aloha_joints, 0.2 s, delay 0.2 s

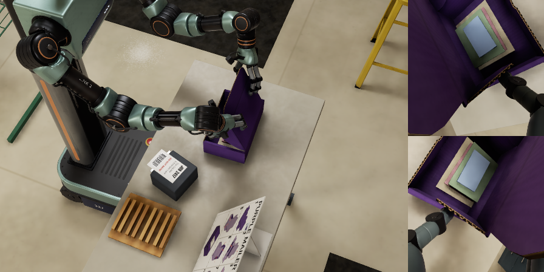R joints 37 -2 80 26 -105 -29, 623 -117 166, 16 46 -88, 73 54 41, 56, tips 0 -37 145, 12 36 146, -12 35 147. L joints 36 -9 81 19 -103 -26, 619 65 166, 18 -46 -87, -76 50 -42, 56, tips 0 37 145, 12 -37 147, -12 -36 147. Torso joints 763. Base. Camera 924 -1047 1767, -20 47 -86, 94 35 -3
[0.625, -0.166, 1.421, 0.329, -1.797, -0.446, 0.45, 0.000, 0.037, 0.145, 0.012, -0.037, 0.147, -0.012, -0.036, 0.147, 0.651, -0.034, 1.394, 0.459, -1.825, -0.509, 0.44, 0.000, -0.037, 0.145, 0.012, 0.036, 0.146, -0.012, 0.035, 0.147, 0.763, 0.000, 0.000, 0.000]

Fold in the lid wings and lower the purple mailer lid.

[0.618, -0.170, 1.427, 0.318, -1.795, -0.449, 0.44, 0.000, 0.036, 0.145, 0.012, -0.036, 0.147, -0.012, -0.036, 0.147, 0.646, -0.035, 1.396, 0.459, -1.824, -0.508, 0.43, 0.000, -0.037, 0.145, 0.012, 0.036, 0.146, -0.012, 0.035, 0.146, 0.763, 0.000, 0.000, 0.000]
